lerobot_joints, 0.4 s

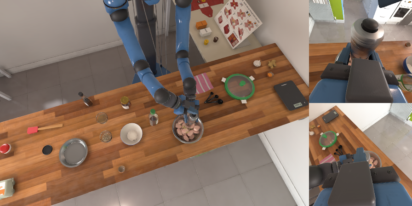R joints -6 65 59 42 -86 -42, 795 10 334, 40 71 -57, 87 -49 0, 0. L joints -16 39 80 -2 -55 2, 806 10 207, 87 -23 -43, -25 -97 0, 55. Torso joints 672. Base. Camera 1026 -277 1214, -37 10 -92, 31 95 -2
{"right_j1.pos": -6.1, "right_j2.pos": 64.9, "right_j3.pos": 59.2, "right_j4.pos": 41.9, "right_j5.pos": -85.8, "right_j6.pos": -42.2, "right_grip.pos": 0, "left_j1.pos": -16.2, "left_j2.pos": 39.2, "left_j3.pos": 80.3, "left_j4.pos": -1.6, "left_j5.pos": -54.8, "left_j6.pos": 1.7, "left_grip.pos": 59, "t1.pos": 671.6, "forward.pos": 0.0, "left.pos": 0.0, "turn_left.pos": 0.0}

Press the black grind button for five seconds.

{"right_j1.pos": -6.2, "right_j2.pos": 63.9, "right_j3.pos": 59.2, "right_j4.pos": 41.9, "right_j5.pos": -85.0, "right_j6.pos": -42.9, "right_grip.pos": 0, "left_j1.pos": -16.2, "left_j2.pos": 39.2, "left_j3.pos": 80.5, "left_j4.pos": -1.6, "left_j5.pos": -54.8, "left_j6.pos": 1.7, "left_grip.pos": 48, "t1.pos": 671.7, "forward.pos": 0.0, "left.pos": -0.1, "turn_left.pos": 0.0}
